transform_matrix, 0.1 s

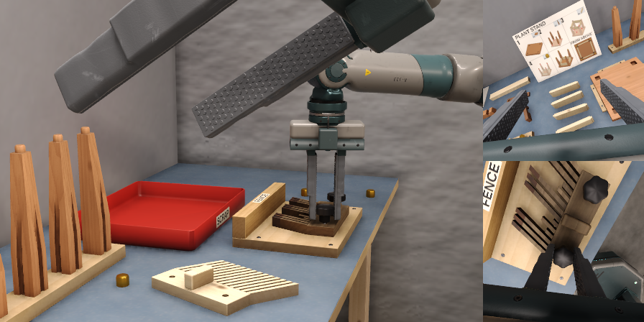R 673 -260 57, 0 0 -100, -88 -48 0, 32. L 437 508 350, 81 20 -55, 8 -97 -24, 128. Base. Camera 185 825 397, 51 -83 -20, -85 -52 0
right matrix: 0.477 -0.879 -0.001 0.673 -0.879 -0.477 0.003 -0.260 -0.004 -0.001 -1.000 0.057; gripper: 0.032
left matrix: 0.582 0.076 0.810 0.437 -0.156 -0.967 0.203 0.508 0.798 -0.244 -0.551 0.350; gripper: 0.128
base: 0.000 0.000 0.000

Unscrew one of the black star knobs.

right matrix: 0.924 -0.382 -0.004 0.671 -0.382 -0.924 0.001 -0.259 -0.004 0.001 -1.000 0.057; gripper: 0.022
left matrix: 0.581 0.077 0.811 0.436 -0.156 -0.967 0.204 0.508 0.799 -0.245 -0.549 0.351
